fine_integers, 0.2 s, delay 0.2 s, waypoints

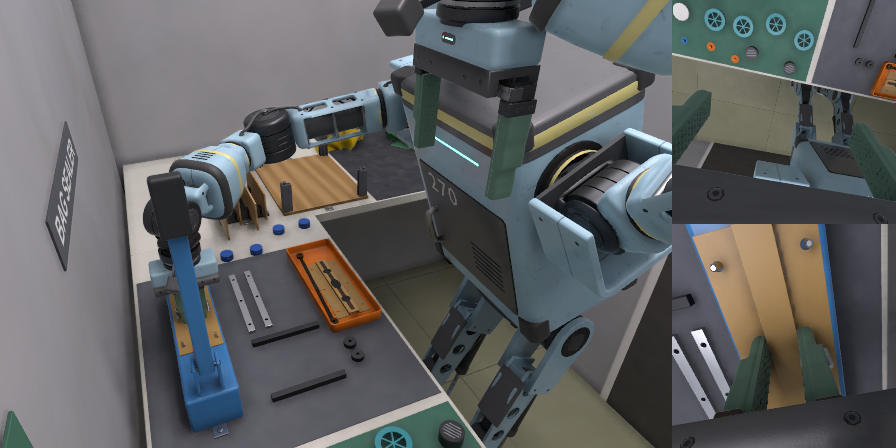R 592 -106 913, 0 0 -100, 100 1 0, 23. L 334 289 1344, 0 0 -100, 0 -100 0, 110. Base. Camera 592 634 1529, -31 -79 -53, -93 37 -1
59185,-10559,91256,22131,22294,51,2262,33399,28915,134435,-31410,-8,-7,11000,0,0,0

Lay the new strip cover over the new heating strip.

59151,-10534,91101,22053,22402,9,3059,33481,28934,134385,-31416,-2,-7,11000,-23,58,-2
